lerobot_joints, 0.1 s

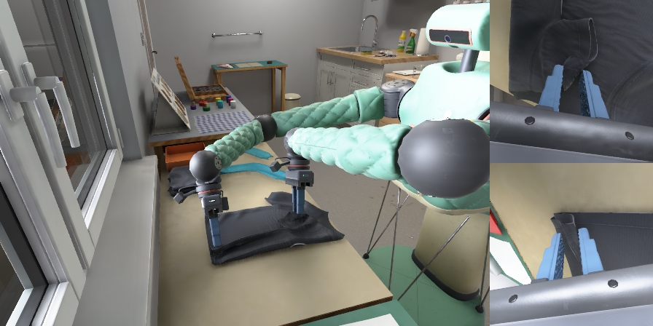R joints 77 21 -74 82 95 -68 56, 881 119 39, 1 58 -82, 0 -82 -58, 20. L joints 106 24 -110 121 89 -96 92, 615 46 39, 14 42 -90, 0 -91 -42, 22. Torso joints 443. Base. Camera 936 738 577, -20 -87 -45, -97 24 -4
{"right_j1.pos": 76.7, "right_j2.pos": 20.9, "right_j3.pos": -74.4, "right_j4.pos": 81.6, "right_j5.pos": 94.5, "right_j6.pos": -68.2, "right_j7.pos": 55.8, "right_grip.pos": 18, "left_j1.pos": 106.0, "left_j2.pos": 24.4, "left_j3.pos": -110.4, "left_j4.pos": 120.7, "left_j5.pos": 88.5, "left_j6.pos": -96.2, "left_j7.pos": 91.7, "left_grip.pos": 20, "t1.pos": 443.2, "forward.pos": 0.0, "left.pos": 0.0, "turn_left.pos": 0.0}

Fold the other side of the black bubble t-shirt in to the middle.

{"right_j1.pos": 78.5, "right_j2.pos": 21.3, "right_j3.pos": -76.1, "right_j4.pos": 81.6, "right_j5.pos": 94.5, "right_j6.pos": -70.2, "right_j7.pos": 56.6, "right_grip.pos": 18, "left_j1.pos": 106.3, "left_j2.pos": 24.2, "left_j3.pos": -109.5, "left_j4.pos": 120.6, "left_j5.pos": 89.2, "left_j6.pos": -94.9, "left_j7.pos": 91.9, "left_grip.pos": 20, "t1.pos": 443.3, "forward.pos": 0.0, "left.pos": 0.3, "turn_left.pos": 0.0}
